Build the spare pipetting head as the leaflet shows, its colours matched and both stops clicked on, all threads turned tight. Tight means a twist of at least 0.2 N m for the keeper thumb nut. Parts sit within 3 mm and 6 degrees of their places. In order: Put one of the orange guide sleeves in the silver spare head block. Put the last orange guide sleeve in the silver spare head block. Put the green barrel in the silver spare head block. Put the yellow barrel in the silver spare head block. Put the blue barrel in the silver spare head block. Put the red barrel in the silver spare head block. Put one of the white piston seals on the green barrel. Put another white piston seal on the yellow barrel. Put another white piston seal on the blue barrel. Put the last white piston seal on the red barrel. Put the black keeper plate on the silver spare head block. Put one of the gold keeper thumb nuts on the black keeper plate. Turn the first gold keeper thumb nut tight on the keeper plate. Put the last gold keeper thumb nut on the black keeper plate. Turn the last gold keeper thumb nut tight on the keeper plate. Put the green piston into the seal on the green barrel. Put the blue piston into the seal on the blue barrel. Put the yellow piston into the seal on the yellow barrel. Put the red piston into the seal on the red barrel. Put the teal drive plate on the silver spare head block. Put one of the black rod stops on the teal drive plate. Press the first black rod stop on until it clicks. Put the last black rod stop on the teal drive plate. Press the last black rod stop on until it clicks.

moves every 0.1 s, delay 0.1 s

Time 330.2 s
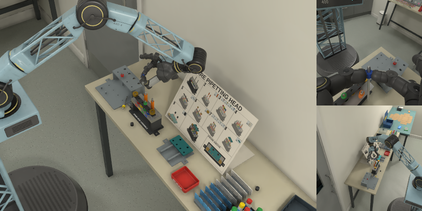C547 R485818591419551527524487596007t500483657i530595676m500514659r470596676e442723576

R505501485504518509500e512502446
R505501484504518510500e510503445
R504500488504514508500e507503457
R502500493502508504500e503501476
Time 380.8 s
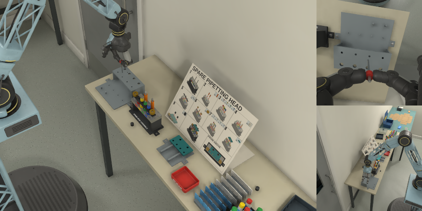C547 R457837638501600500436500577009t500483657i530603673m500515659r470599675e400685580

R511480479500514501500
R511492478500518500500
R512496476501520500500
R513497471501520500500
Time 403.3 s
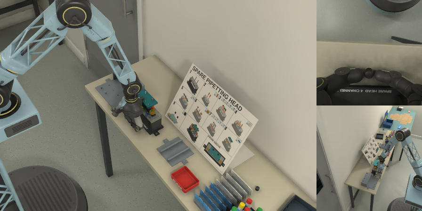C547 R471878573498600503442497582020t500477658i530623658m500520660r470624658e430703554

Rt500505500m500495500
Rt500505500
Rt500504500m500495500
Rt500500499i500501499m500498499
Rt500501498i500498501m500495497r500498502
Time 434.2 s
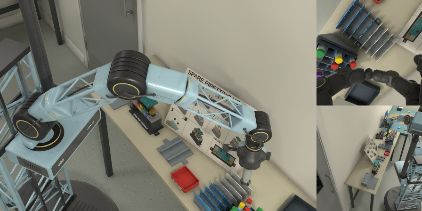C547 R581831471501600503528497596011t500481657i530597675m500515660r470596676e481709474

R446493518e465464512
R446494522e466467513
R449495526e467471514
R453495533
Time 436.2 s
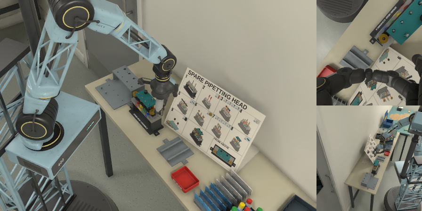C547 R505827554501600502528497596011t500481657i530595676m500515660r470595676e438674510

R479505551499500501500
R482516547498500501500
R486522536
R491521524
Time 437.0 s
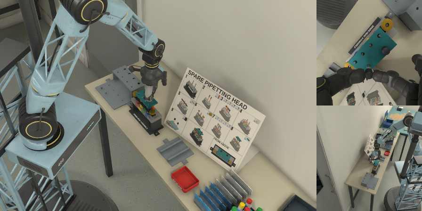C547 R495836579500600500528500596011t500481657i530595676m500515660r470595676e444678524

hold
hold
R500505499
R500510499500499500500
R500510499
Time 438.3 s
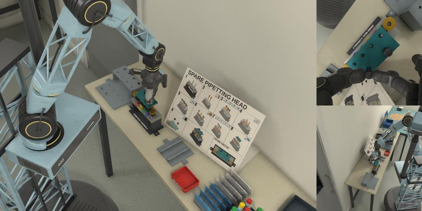C547 R496840579500600502528498596011t500481657i530595676m500515660r470595676e447680524

R499506500
R500506500
R500504500
hold
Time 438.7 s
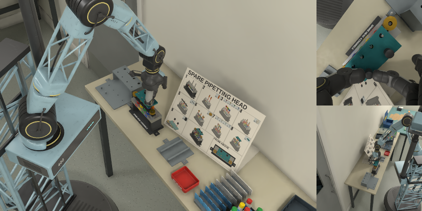C547 R496842579500600503528497596011t500481657i530595676m500515660r470595676e449681525

hold
hold
Rm500495498
Rt500501500m500498500
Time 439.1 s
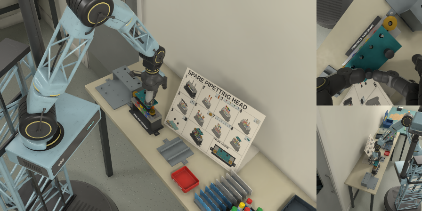C547 R496842579500600503528497596011t500481657i530595676m500515659r470595676e449681525

Rt500499500m500501500
hold
Rt500499500
Rt500499500m500501500
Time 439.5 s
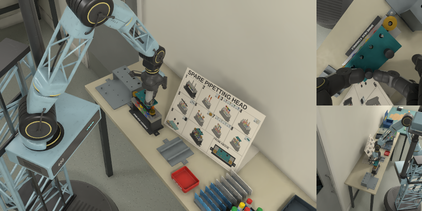C547 R496842579500600503528497596014t500480657i530595676m500517660r470595676e449681525

Rt500498500
Rm500502500
R500499500m500501500
R500495499499500500500i500502499r500502499
R500491499498499500500t500501500i500515491m500501500r500515492
R500489500498499500500t500500501i500519489r500517491
R500490500498498500500i500520488r500517490
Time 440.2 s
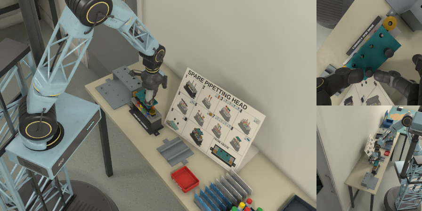C547 R496840579500600502527498596017t500478657i530598675m500518660r470598675e448680525

R500494500i500517488r500515489
Ri500511491r500513490
Ri500507494r500510492
Ri500504497
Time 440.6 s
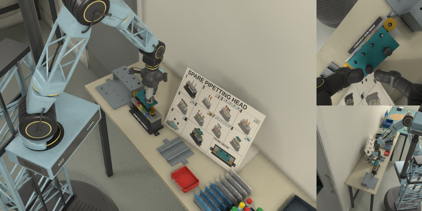C547 R496838579500600500525500597018t500478658i530620661m500519660r470619662e446679525

hold
Rt500504500i500501499m500497500
Rt500505500m500495500r500501499
Rt500505500
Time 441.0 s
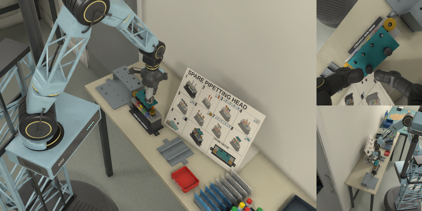C547 R496838579500600500525500597017t500478658i530625657m500519660r470624658e446679525

Rt500504500m500495500
Rt500504500m500495500
Rt500504500m500495500
Rt500504500m500495500
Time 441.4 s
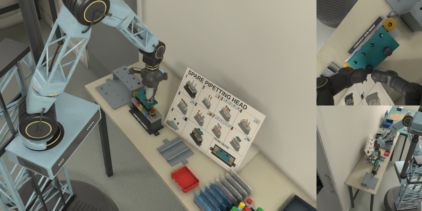C547 R496838579500600500525500597006t500484658i530621660m500513660r470625657e446679525

Rt500504499m500495500
Rt500505499
Rt500500499m500499499
Rt500502499i500502498m500497498r500497503
R500501500i500499500m500496498r500494505
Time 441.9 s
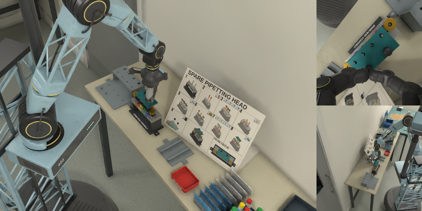C547 R496838579500600500525500597000t500488658i530621660m500508661r470625657e446679525

R500503500t500502499i500498501r500493506
R500506500i500499501r500492506
R500508500i500501499r500493506
R500511500t500507496m500488493r500494504
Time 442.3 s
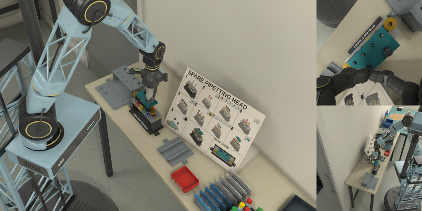C547 R496839579500600500526500597000t500488657i530615665m500507660r470618662e447680525

R499514499t500513493i500499500m500480487r500493505
R499515499t500515492i500494504m500476484
R499515499i500492505r500492505
Ri500492505m500477487r500492505
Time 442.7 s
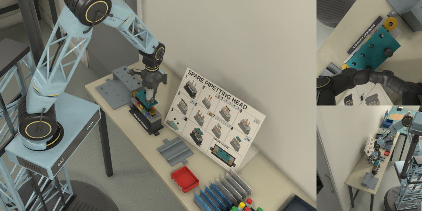C547 R496840579500600500525500597000t500489654i530615665m500506656r470610668e448680526

R500512500i500492505r500492505
R500508500i500492505r500493504
R499504500i500492505
R499501500i500492504
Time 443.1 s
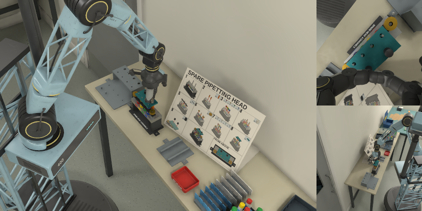C547 R496840579500600500525500597000t500490654i530605671m500506656r470601674e448680526

R499500500r500498501
Ri500496502m500477486r500498501
Ri500497501
Rt500514492i500497501
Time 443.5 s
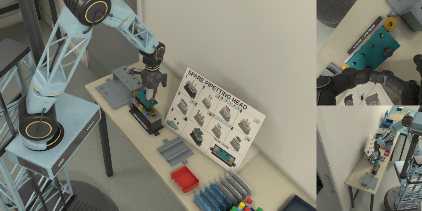C547 R496839579500600500526500597000t500490656i530596676m500506658r470598675e447680525

Rr500499500
R500501499
R500499499t500508495i500508496m500485490r500507496
R500498500t500497499i500517491m500501498r500517490
R500498500t500490503i500523486m500512502r500523485
Rt500489502m500513502r500522485
R499501500t500492502i500514490
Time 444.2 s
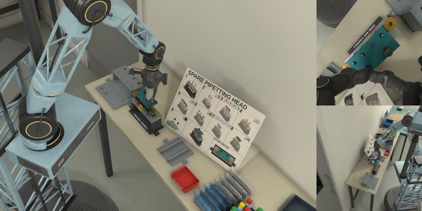C547 R496839579500600500525500597000t500487656i530609669m500509658r470611668e447680525

R499502500i500509493
R500504500t500498500i500507495
R500505499
R500506499
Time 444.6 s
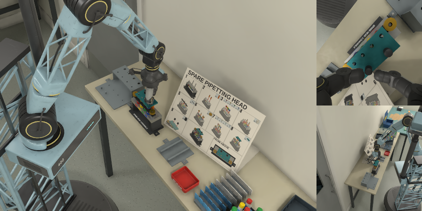C547 R496839579500600500525500597017t500479658i530623658m500519660r470624657e447680525

R500506500
hold
hold
hold
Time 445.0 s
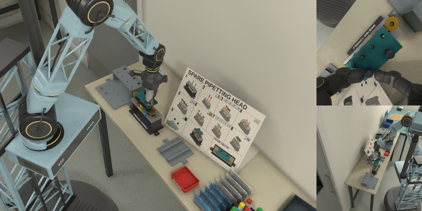C547 R496842579500600500525500597017t500479658i530625657m500519660r470624657e449681526

hold
hold
Rt500504500m500496500
Rt500506500m500495500
Rm500495500
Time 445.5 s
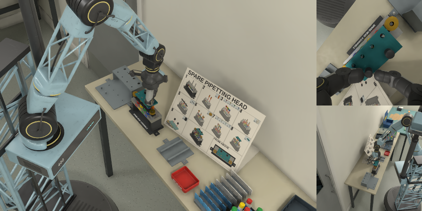C547 R496842579500600500525500597017t500479658i530625657m500519660r470624657e449681526

Rt500499500m500499500
Rt500501499i500498501m500497498r500499501
Rt500503497i500495504m500494496r500494505
Rt500505497i500493506m500492496r500493506
Ri500492506r500492506
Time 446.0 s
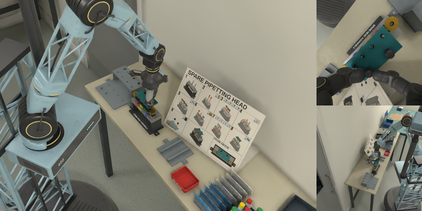C547 R496842579500600500525500597012t500481658i530622659m500516660r470623658e449681526

Rt500505498i500492506r500492506
Ri500492506r500492506
Ri500492505r500492505
Ri500492505r500492505
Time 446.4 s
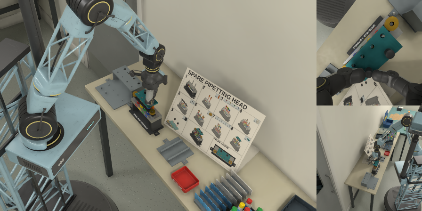C547 R496842579500600500525500597011t500481658i530613666m500515660r470613666e449681526

R500499500i500492505r500492505
R500498500i500492505r500492505
Ri500492505r500492505
Ri500492504m500492497r500492504
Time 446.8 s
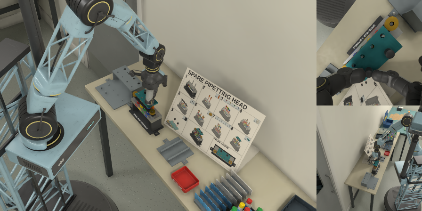C547 R496841579500600500525500597011t500481658i530604672m500515660r470604672e449681526

hold
hold
R500492500t500503499i500501500m500496498r500501500
R500485500t500500499i500503499m500500499r500503499
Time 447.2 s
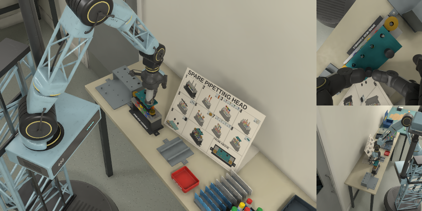C547 R496841579500600500525500597010t500481658i530596676m500515660r470596676e449681526

R499476499t500499500m500501500
R497471498t500497500i500507496m500505501r500507496
R492467495t500494501i500515491m500508501r500515491
R484466490t500491500i500516490m500510500r500519487
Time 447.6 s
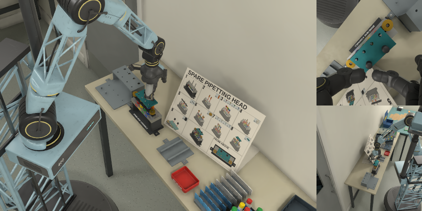C547 R495831578500600500526500597012t500480658i530602673m500516660r470602673e443677523

R475466485t500489501i500516489m500511500r500516489
R469465482t500488501i500512490m500511500r500512491
R467467481t500488502i500509492m500512501r500508494
R470470482i500506495
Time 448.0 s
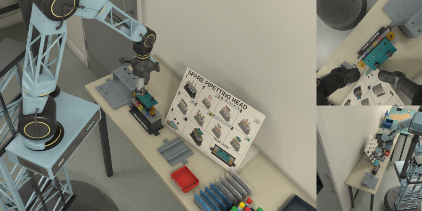C547 R485817573501600500525500597036t500469658i530620661m500528660r470622660e425670517

R477477486t500495501r500502498
R485484491m500502501
R493492495
R498498498r500503497
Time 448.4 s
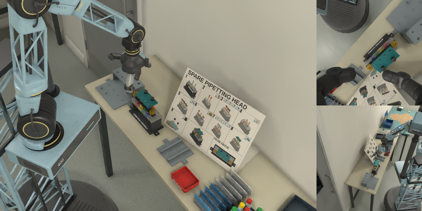C547 R477809568501600500525500597049t500463659i530625657m500535661r470622659e407666514

hold
hold
hold
hold
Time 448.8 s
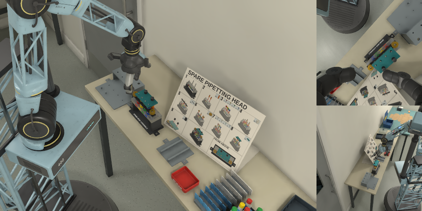C547 R476809568500600500526500597050t500463660i530625657m500535662r470622659e406666513

hold
hold
hold
hold
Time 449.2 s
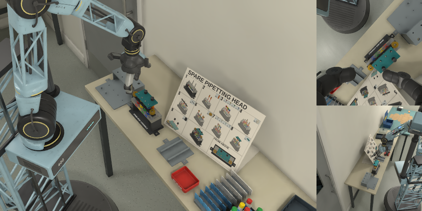C547 R476809568500600500526500597050t500463660i530625657m500535662r470622659e406666513

hold
hold
hold
hold
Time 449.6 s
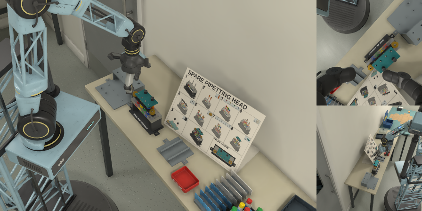C547 R476809568500600500526500597050t500463660i530625657m500535662r470622659e406666513

done
